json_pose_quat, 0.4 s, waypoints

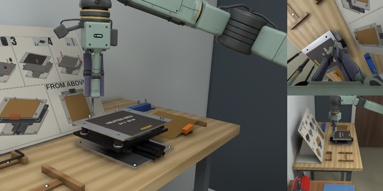R 474 586 131, 0 -1 -100, 100 9 0, 6. Base. Camera -159 628 259, 95 -24 -21, -23 -97 5
{"arm": {"position": [0.474, 0.586, 0.131], "rotation": [0.003, 0.673, 0.739, -0.001], "gripper": 0.006}, "base": [0.000, 0.000, 0.000]}

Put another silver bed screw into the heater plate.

{"arm": {"position": [0.441, 0.604, 0.119], "rotation": [0.001, 0.617, 0.787, 0.001], "gripper": 0.004}}
